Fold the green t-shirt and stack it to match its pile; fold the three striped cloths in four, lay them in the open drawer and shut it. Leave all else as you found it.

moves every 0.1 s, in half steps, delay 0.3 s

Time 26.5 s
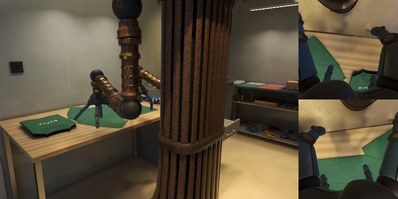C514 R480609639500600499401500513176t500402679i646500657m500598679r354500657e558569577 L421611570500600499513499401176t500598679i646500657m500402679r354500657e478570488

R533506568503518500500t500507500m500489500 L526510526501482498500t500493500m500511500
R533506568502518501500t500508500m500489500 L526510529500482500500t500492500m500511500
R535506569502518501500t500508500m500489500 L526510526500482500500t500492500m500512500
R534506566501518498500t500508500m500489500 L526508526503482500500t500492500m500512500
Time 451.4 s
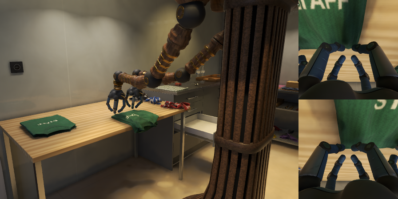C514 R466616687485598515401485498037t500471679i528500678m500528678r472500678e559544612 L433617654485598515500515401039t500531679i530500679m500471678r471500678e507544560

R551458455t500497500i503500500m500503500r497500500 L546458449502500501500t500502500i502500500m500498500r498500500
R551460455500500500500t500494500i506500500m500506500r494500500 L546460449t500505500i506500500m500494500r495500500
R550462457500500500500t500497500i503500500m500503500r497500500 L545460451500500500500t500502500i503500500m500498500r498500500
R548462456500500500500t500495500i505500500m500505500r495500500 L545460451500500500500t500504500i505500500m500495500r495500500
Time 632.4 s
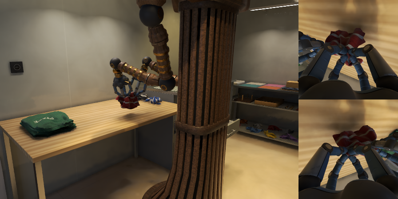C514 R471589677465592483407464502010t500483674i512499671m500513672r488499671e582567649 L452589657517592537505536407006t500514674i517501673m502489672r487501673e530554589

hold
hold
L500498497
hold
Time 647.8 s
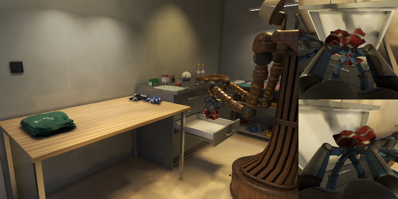C514 R675645777464592482407464501010t500483674i512499671m500513672r488499671e781625742 L656646757516592537505536407006t500514674i517501673m502489672r487501673e703625658

hold
Re493500495
hold
hold
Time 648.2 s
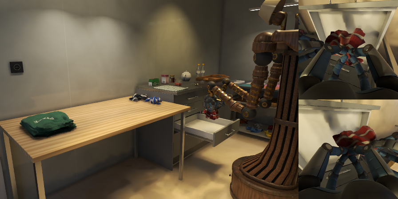C514 R675645777464592482407464501010t500483674i512499671m500513672r488499671e780626740 L656646757516592537505536407006t500514674i517501673m502489672r487501673e703625658

Re493500495
hold
hold
hold
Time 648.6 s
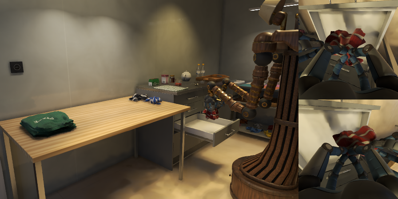C514 R675645777464592482407464501010t500483674i512499671m500513672r488499671e780626740 L656646757516592537505536407006t500514674i517501673m502489672r487501673e703625658

Re493500495
hold
R507500490 L507500490
R524504473 L524504473
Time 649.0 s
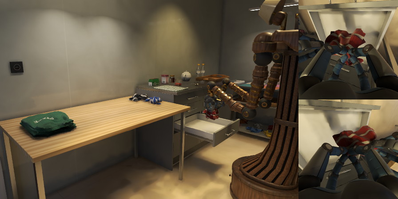C514 R675645777464592482407464501010t500483674i512499671m500513672r488499671e779626739 L656646757516592537505536407006t500514674i517501673m502489672r487501673e703625658

R537506458 L537506458
R544504452 L542506451
R544506452 L544506452
R541508453e545502461 L542508454
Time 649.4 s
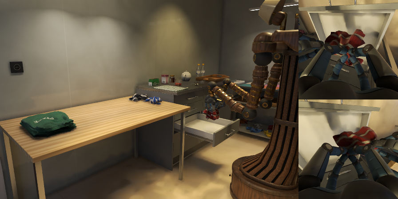C514 R677646774464592482407464501010t500483674i512499671m500513672r488499671e781626735 L658646755516592536505536407006t500514674i517501673m502489672r487501673e703626654

R540508455e547500465 L541508453
R542508454 L541508453
R544506455500502500500 L542506451500502500500
R542506454 L541506453
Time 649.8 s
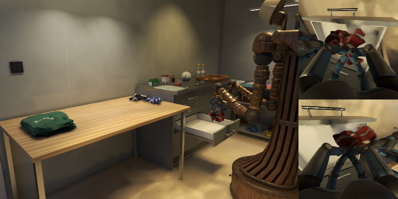C514 R685647765464592483407464501010t500483674i512499671m500513672r488499671e791627725 L667647746516592537505536407006t500514674i517501673m502489672r487501673e701627636

R541508453 L542508454
R541508453 L542508454
R541510456 L541508456
R541514460 L538512461e490480439
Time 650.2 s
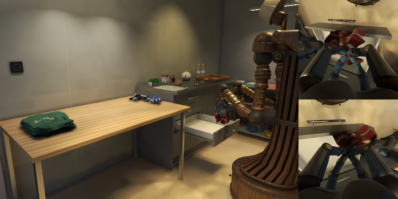C514 R696649754464592483407464502010t500483674i512499671m500513672r488499671e802626715 L677649734515592537505536407006t500514674i517501673m502489672r487501673e700625618

R535516464498500499500 L534518465
R534518465 L534520465
R535520468 L534518465
R536520467 L534518465
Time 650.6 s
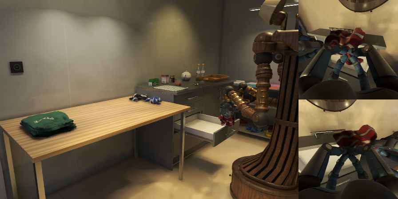C514 R705652744464592483407464502010t500483674i512499671m500513672r488499671e814623706 L686652725515592537505536407006t500514674i517501673m502489672r487501673e698621603

R536518467 L533518467
R534518465 L536518467
R530526472 L530526472500502497500
R515544486498500499500 L515544486498502496500
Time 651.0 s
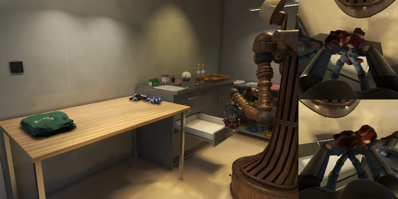C514 R712656737464592482407464502010t500483674i512499671m500513672r488499671e824619698 L693656717516592537505536407006t500514674i517501673m502489672r487501673e698616591

R504560498496498495500 L504560498496502495500e493498500
R500568503495498494500 L499566502495502494500
R495558507495500497500 L494558505495502497500
R487534515495500497500 L485534514497500498500
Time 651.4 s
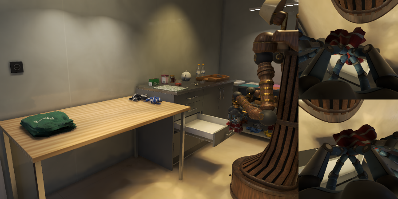C514 R718663731465592482407464502010t500483674i512499671m500513672r488499671e832614693 L699663711517592536505535407006t500514674i517501673m502489672r487501673e698612584

R478514524496498495500 L478514521495500497500
R474508526498498496500 L474510526496502495500
R474510526497500498500 L473510528498502496500
R475510524495500497500 L476510527497500498500
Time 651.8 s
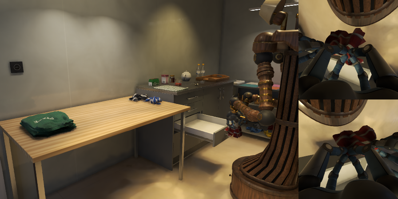C514 R717675733468592478405468503010t500483674i512499671m500513672r488499671e828616696 L697675713521592532505532405006t500514674i517501673m502489672r487501673e697614587

R474508526496498495500 L477508525494500498500
R476510527498498496500 L475510524
R477510525497500498500 L475508524497500498500
R479504522495500497500 L479504522496502495500
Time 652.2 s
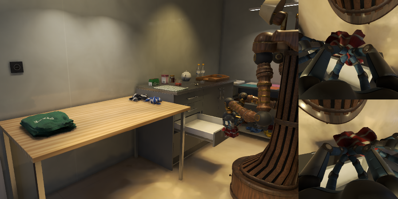C514 R711678738471593475404471503010t500483674i512499671m500513672r488499671e819621702 L692678719524592530505529405006t500514674i517501673m502489672r487501673e698618597

R481500521496498495500 L481500521495502497500
R481500521496498495500 L481500521495500497500
R479500519495500497500 L481500521495500497500
R481500521493500495500 L479500519495502497500
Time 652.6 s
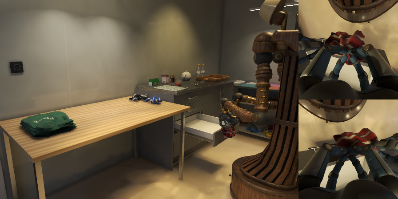C514 R705680744475593472403474503010t500483674i512499671m500513672r488499671e811624709 L686680724528592526505526404006t500514674i517501673m502489672r487501673e698622607

R479500522496498495500 L481502521493502495500
R481500521496498495500 L481500521493500495500
R480502518495498497500 L481500521495500497500
R481500521495498497500 L479500519495502497500
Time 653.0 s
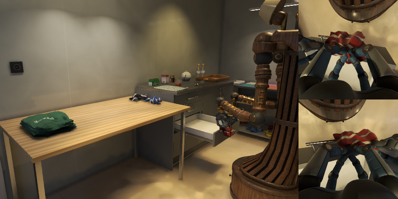C514 R701680748479592468402478503010t500483674i512499671m500513672r488499671e803626715 L682680729531592522505522403006t500514674i517501673m502489672r487501673e699624617

R481502521496498495500 L482504519495502497500
R483510517495498494500 L483510517493502495500
R484516516495498494500r528501479 L483516517495502494500
R484516516495500494500 L486516517495500494500
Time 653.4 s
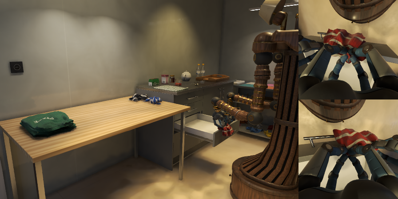C514 R696680753482592465402482502010t500483674i512499671m500513672r488499671e795627722 L677680733535592518505518402006t500514674i517501673m502489672r487501673e700626629

R485516514493500495500 L485516514493500495500
R485518514493498495500t500521486 L484518516493502495500
R484520516495498494500 L484520516493502495500
R484522516495498494500 L484522516493502495500
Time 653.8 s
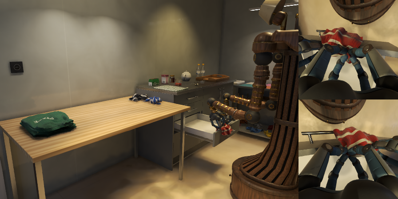C514 R692683757488591461401487501010t500483674i512499671m500513672r488499671e788627728 L673684737540591514504513401005t500514674i517501673m502489672r487501673e702627640

R485520514495498494500 L485520514493502495500
R485516514496498495500i473500480 L485518514495502497500
R488512514497500498500 L486514512495500497500
R495506507498500499500
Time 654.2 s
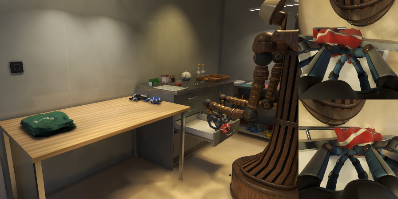C514 R689687760492590456400491501010t500484674i512500671m500513672r488499671e781626734 L670687740544589509503509400005t500514674i517501673m502489672r487501673e703626653

R499500502t500521486
hold
hold
Rm500471478
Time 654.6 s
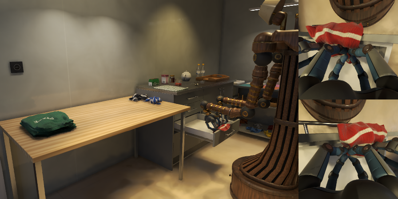C514 R686691763496588453400495500010t500484674i512500671m500513672r488499672e776625738 L667691743548588505503505400005t500514674i517501673m502489672r487501673e702625661

hold
R500500500 L499500502
hold
hold
hold
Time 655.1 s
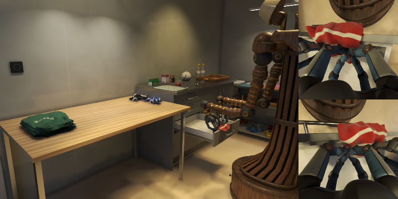C514 R686691763496588453400495500010t500484674i512500671m500513672r488499672e776625738 L667691743547588506503505400005t500514674i517501673m502489672r487501673e702625661

R498510503497500498500 L499510502498502499500
R497520505495500494500 L497522505496502495500
R494524505495498494500 L495526507495502494500
R494524505493498495500 L494522505493502495500
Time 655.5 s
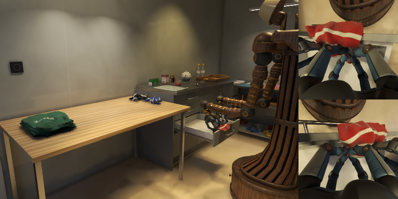C514 R686691763496588453400495500010t500484674i512500671m500513672r488499672e776625738 L667691743547588505503505400005t500514674i517501673m502489672r487501673e702625661

R497524505495498497500 L495522504495500497500
R497522505496498495500 L497524505495500497500
R495524504495498494500 L497524505495502494500
R494522505496500495500 L494522505495502494500
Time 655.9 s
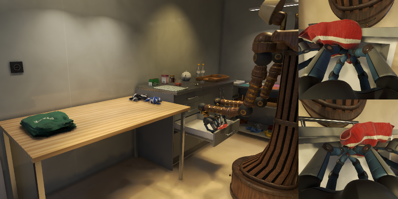C514 R685696764500586449400499499010t500484674i512500671m500513672r488499672e771624743 L665696744551586501501501400005t500514674i517501673m502489672r487501673e701623669

R491518509498500496500 L491516509495502497500
R487512511497498498500 L490510510
R487508511495498497500e474486533 L487510511497500498500
R489508512e474486533 L486510512495500497500
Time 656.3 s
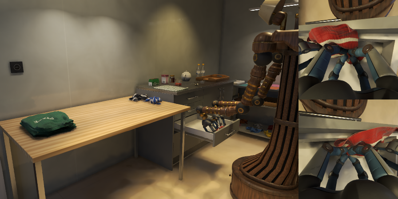C514 R683702765505583445400504498010t500484674i512500671m500513672r488499672e766622747 L664702746556583497500496400005t500514674i517501673m502489672r487501673e698620676

R490510515498500496500 L488510514497502498500
R487510511496500495500 L489508512497502498500
R486510512497500498500 L487508511497500498500
R486508512497498498500 L486508512497500498500
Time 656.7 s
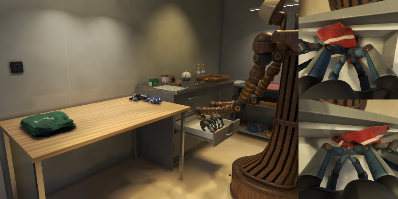C514 R681704768507582443400506496010t500484674i512500671m500513672r488499672e760619753 L662705748558581494500493400005t500514674i517501673m502489672r487501673e694617684

R486504512 L485506514
R484500516 L484500516
R483500517 L483500517500500500500
R483500517r529501478 L483500517
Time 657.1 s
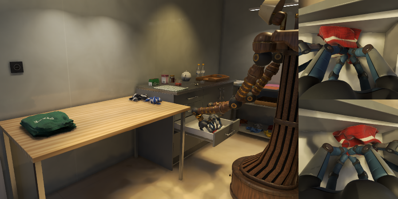C514 R677707771510579440401509495010t500484674i512500671m500513672r488499672e753615759 L658707752560580492498491400005t500514674i517501673m502489672r487501673e688613690

R482500519500500500500 L483500517
R483500517 L483500517500500500500
R483500517i472500479 L481500516
R483500517500500500500 L483500517
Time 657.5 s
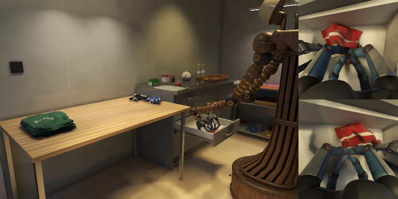C514 R673708775511579440401509495010t500484674i512500671m500513672r488499672e747611763 L654708755561579491498490400005t500514674i517501673m502489672r487501673e681608696

R483500517 L483498517
R484498516t500522485 L484498516500500500500
R491496509501500498500 L490498507
L498496499499500502500
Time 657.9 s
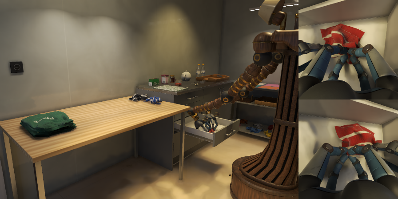C514 R669708779511579439401510495010t500484674i512500671m500513672r488499672e739604769 L650709760561579491498490400005t500514674i517501673m502489672r487501673e673601701

hold
hold
hold
hold
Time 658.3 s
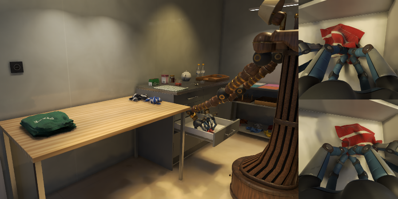C514 R667709781512579439401511495010t500484674i512500671m500513672r488499672e733598773 L648709762561579491498490401005t500514674i517501673m502489672r487501673e665595704

hold
R504494498 L505494496
L506494495
hold
hold
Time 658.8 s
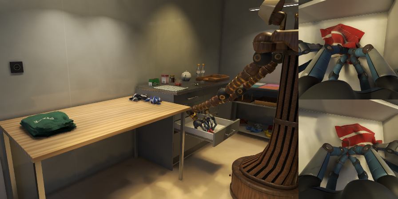C514 R667708781512579440401511495010t500484674i512500671m500513672r488499672e733598772 L648709761561579491498490401005t500514674i517501673m502489672r487501673e666596704

R502498497
hold
R507496500501500498500 L502496497498502503500
R511496505506498495500 L502496497494502505500
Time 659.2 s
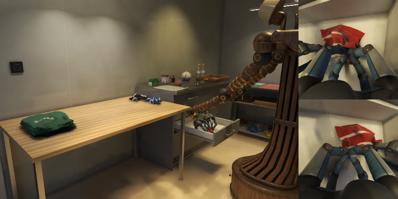C514 R667708781511579440401511495010t500484674i512500671m500513672r488499672e734599772 L649708761561579491498490401005t500514674i517501673m502489672r487501673e667597704

R511498508507498493500 L502496497493502507500
R511498508507498493500 L500496497494504508500
R511496508510496493500 L501496496491504509500
R511496508510496493500 L499494494491502509500
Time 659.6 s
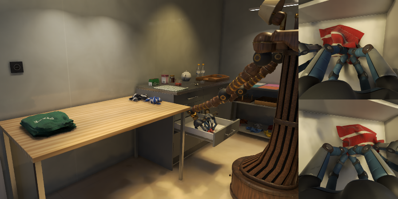C514 R669708782514580442401513494010t500484674i512500671m500513672r488499672e734600772 L648708761558580488497487401005t500514674i517501673m502489672r487501673e668597704

R513494509512496494500t500517489i478500485m500476484r523501484 L497494493494502513500t500484489i474499483m498524483r526499482
R513490509513496495500t500503498i495500498m499494497r505501497 L499492492497504515500t500497498i490500496m498506497r508499496
R515488510515498496500t500487504i516500506m499514505r484501506 L499490492497504515500t500515504i511500504m498484505r486499504
R512486511517498497500t500490505i514500507m499513506r485500507 L496488492496502517500t500512505i509500505m498486506r487499506
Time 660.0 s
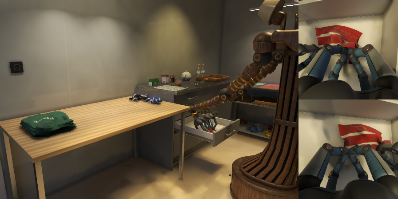C514 R670708784520583448402519493010t500484674i512500672m501513672r488499672e734600771 L648708761553583482496481402005t500514674i517500673m502489672r487501673e670597706

R507480507514498500500t500483505i521499507m499520506r477500508 L495480497500500514500t500518505i516500505m498479506r480500506e535518493
R504472505510500503500t500495502i509500503m500509503r491500503 L498474499503500510500t500506502i508500503m499490503r491500503
R504470505509500504500t500494500i508500501m500507501r492500501 L498470499504500508500t500507501i508500501m500491501r492500501
R505472503508500506500t500501499i500500499m500500499r500500499 L498472499505500511500t500501500i501500500m500499500r499500500
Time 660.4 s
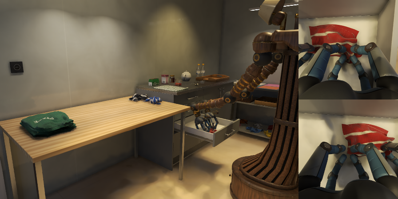C514 R673706787523588459403522494031t500474678i524500677m500524677r476500677e741606767 L647706760542588478496478403029t500525678i524500677m500477677r476500677e680603702

R503472502508500506500t500497499i503500499m500503499r497500499 L500472497505500511500t500504500i504500500m500497500r496500500
R502470504509500504500r498500500 L500470500506500509500m500498500
R508472503509500504500t500497500m500503500 L501472496504500508500
R514474500509500504500 L504474491503500507500
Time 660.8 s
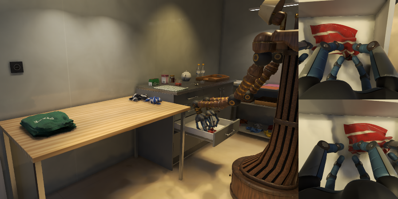C514 R673700788519592465402519495044t500468679i532500679m500532679r468500679e748611763 L646700760534592482498481402045t500533679i532500679m500467679r468500679e688608698

R516474499508500503500 L505474489504502508500
R516474499508500503500 L505474486504502508500
R516474499508500503500 L505474486503500507500
R516476499508498503500 L504474488503500507500
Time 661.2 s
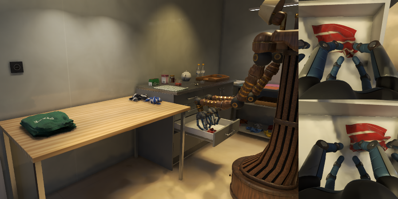C514 R675694789516595472401515497050t500465679i535500678m500535679r466500679e754615759 L646694759528595485499485401050t500535679i535500679m500466679r465500679e693613692

R514474498508498503500 L505476486503500507500
R517474497509500501500 L506474487504500508500
R516474499508500503500 L505474486504500508500
R516474499508500503500 L504474488503500507500
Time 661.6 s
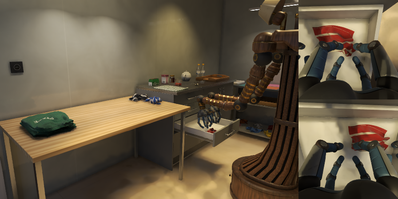C514 R678688790513597478401512497050t500465679i535500678m500535679r466500679e760618755 L647688757522597488500487401050t500535679i535500679m500466679r465500679e697616686

R516474499508500503500 L504476488501500508500
R516476499508500503500 L504474488503500510500
R516474499508500503500 L505474486504500508500
R516474499508500503500 L505474489503500507500
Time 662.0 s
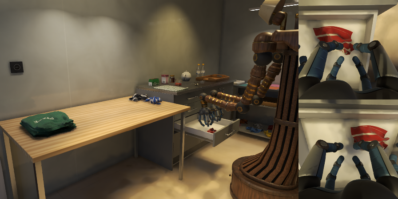C514 R682683790510598484401510498050t500465679i535500678m500535679r466500679e765621751 L647683754516598490500490400050t500535679i535500679m500465679r465500679e700619679

R514474500510500503500 L505476489503500507500
R516476499509500501500 L505474489504500508500
R511482498504500501500 L504482491
R506492499502500501500
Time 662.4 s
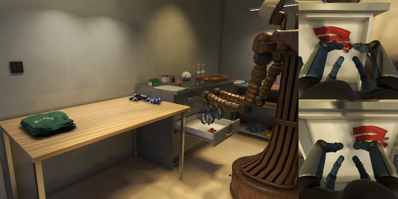C514 R685677790507599490400507498050t500465679i535500678m500535679r466500679e769623747 L648677752509599493501493400050t500535679i535500679m500465679r465500679e702621674

hold
hold
hold
hold
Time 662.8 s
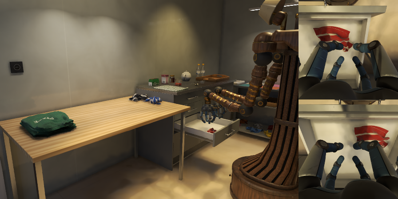C514 R687674790506600494400506499050t500465679i535500678m500535679r466500679e772624744 L648674751506600494501494400050t500535679i535500679m500465679r465500679e702622670

hold
R498500499 L498500499
hold
L498500499
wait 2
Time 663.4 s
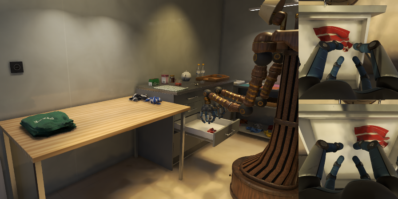C514 R686675790506600494400506499050t500465679i535500678m500535679r466500679e772624745 L648675751507600494501494400050t500535679i535500679m500465679r465500679e702622671

R522472513505500506500t500497500i503500500m500503500r496500500 L522470513505500506500t500503500i503500500m500496500r497500500
R542444530512500511500 L542444530512500514500t500502500i502500500m500498500r498500500
R552434534514500515500t500494500i506500500m500506500r493500499 L552434534514500515500t500506500i506500500m500494500r494500500
R552436534514500515500t500497500i503500500m500503500r497500500 L552436534512500514500t500501500i502500500m500498500r498500500
R549436535515500513500t500493500i507500500m500507500r493500500 L549436535512500514500t500506500i507500500m500493500r493500500
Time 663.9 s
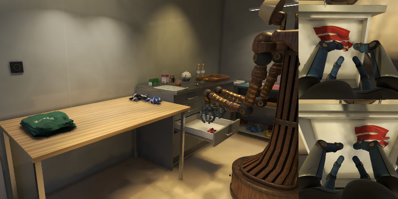C514 R688672792504600495400504499051t500465679i535500678m500535679r465500679e773624743 L649672752505600496502496400051t500536679i535500679m500465679r465500679e703623670

R545440534515500510500 L544442531514500512500t500505500i506500500m500494500r494500500
R526464519508500506500 L528466520
R508488506 L509490504
L501500498500500500500
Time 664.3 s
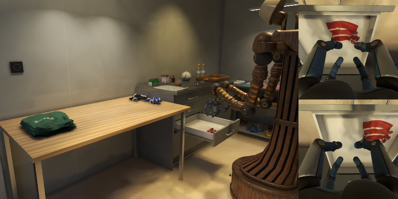C514 R699658800493600506400493499062t500459679i540500678m500540679r459500679e781626737 L660658761493600506501506400060t500540679i540500679m500460679r460500679e706623667

hold
L500498497
R501492496 L500492497e507494505
R500484497e499488502 L500484497e507486505
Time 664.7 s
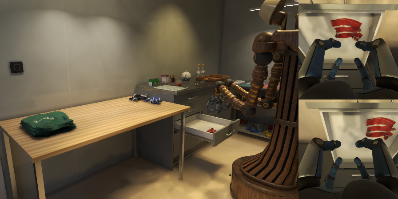C514 R702653803490599510401490498070t500455679i544500678m500545679r455500679e782626736 L664653763490599509501510400069t500544679i545500679m500455679r455500679e707623667

R501476498e499478502 L501476498e502476504
R501468498e499468502 L500468500e499468502
R500460497e499462502 L500460500e499460502
R500452497e497458505 L501452498e500458503
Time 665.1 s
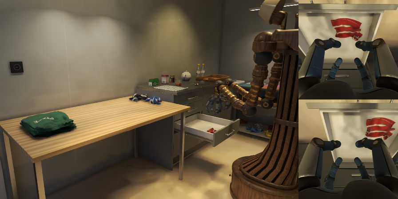C514 R702652803490599510400490498070t500455679i545500678m500545679r455500679e782625736 L664652763490599510501510400070t500545679i545500679m500455679r455500679e708622668

R501448498e497458505 L501448498e501458506
R501452498e497458505 L501452498e501458506
R500458497e498460503 L500458497e500458503
R501460498e499460502 L500460497e500460503
